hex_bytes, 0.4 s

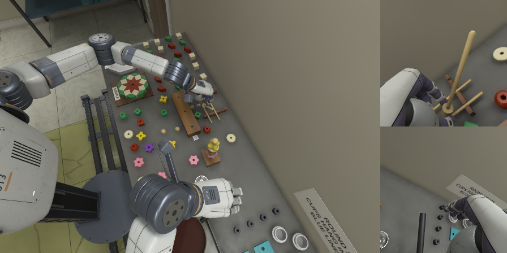R 48 510 60, 0 100 0, 98 0 18, 96, tips 15 -12 123, 21 106 124, 4 106 125, -13 107 122, -28 104 102. L 53 688 455, 2 100 -7, -97 0 -26, 6, tips 15 -32 124, 16 -60 125, 7 -45 64, -10 -43 57, -21 -42 52. Camera 773, -1 89 45, 100 1 0

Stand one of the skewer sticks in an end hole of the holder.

80080080080080080000080080080080080080080080080080080080080080080094F95B7B37C0B848A5FFF80380C80B8007F180B800800800800800800800800800
